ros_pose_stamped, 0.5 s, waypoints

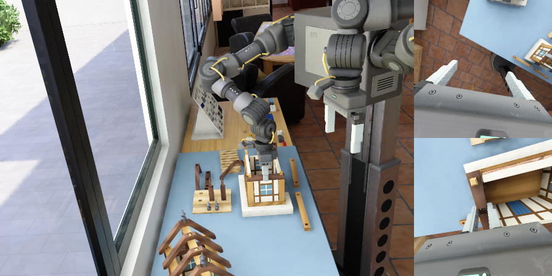R 341 -89 159, 0 0 -100, -47 -88 0, 21. L 442 400 540, 0 0 -100, -26 -97 0, 110. Base. Camera 1094 1052 978, -38 -82 -42, -89 45 -10
right_pose: {position: {x: 0.3412, y: -0.0894, z: 0.1591}, orientation: {x: -0.970, y: 0.244, z: 0.002, w: 0.001}}
right_gripper: {position: 0.0207}
left_pose: {position: {x: 0.4416, y: 0.4001, z: 0.5396}, orientation: {x: 0.991, y: -0.130, z: -0.001, w: 0.002}}
left_gripper: {position: 0.1100}
base: {forward: 0.0000, left: 0.0000, turn_left: 0.000}

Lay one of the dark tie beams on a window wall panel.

right_pose: {position: {x: 0.3415, y: -0.0891, z: 0.1582}, orientation: {x: -0.969, y: 0.245, z: 0.002, w: 0.002}}
right_gripper: {position: 0.0337}
left_pose: {position: {x: 0.4414, y: 0.4005, z: 0.5396}, orientation: {x: 0.992, y: -0.127, z: -0.002, w: 0.002}}
base: {forward: 0.0002, left: 0.0000, turn_left: 0.000}
